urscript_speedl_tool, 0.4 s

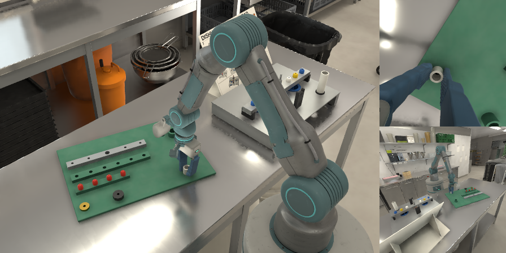R -14 1014 981, -1 100 1, -70 -1 72, 25. Base. Camera 1041, 0 64 77, 100 -1 0

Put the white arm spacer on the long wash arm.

speedl(in_tool([0.000, 0.002, -0.047, 0.00, 0.00, 0.00]), a=5)
rq_move(255)
set_base([0.000, 0.000, 0.000])
